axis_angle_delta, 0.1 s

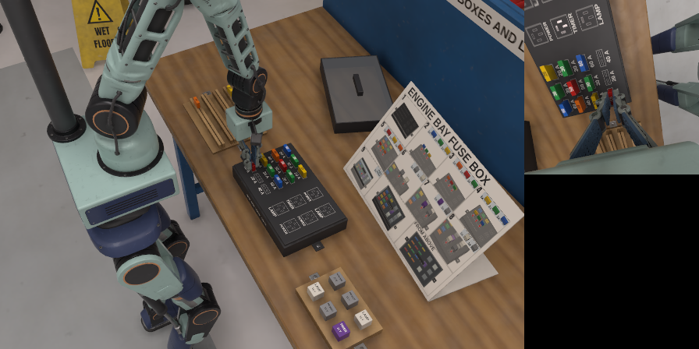R 311 -41 78, 1 -1 -100, -100 -1 -1, 8. Base. Camera -72 -873 1156, 28 56 -78, 89 -45 -1

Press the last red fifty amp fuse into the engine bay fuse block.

rotation: -0.90 -0.42 0.06 0.1; gripper: 0.0
base: 0.0 0.0 0.0
